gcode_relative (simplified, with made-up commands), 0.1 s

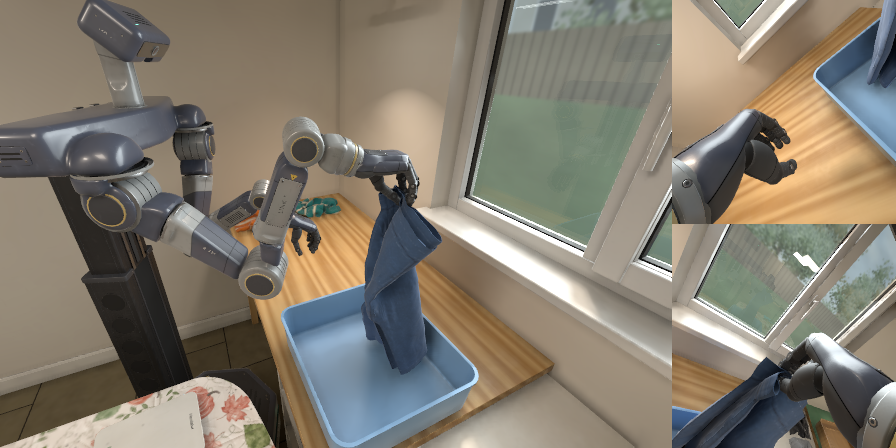R 621 -217 1299, 48 8 -87, 86 14 49, 0, tips 14 37 125, 22 51 126, 5 52 126, -13 47 122, -28 49 109. L 414 66 1002, 0 0 -100, -94 -34 0, 25, tips 15 -27 125, 21 -67 125, 4 -67 125, -13 -67 122, -28 -70 109. Base. Camera 438 -789 1542, 7 88 -46, 100 -8 0

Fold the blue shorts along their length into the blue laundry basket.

T1 G91 G1 X7.4 Y2.9 Z0.0
T2 G91 G1 X0.0 Y0.0 Z0.0 A0.0 B0.0 C0.0 S25.2
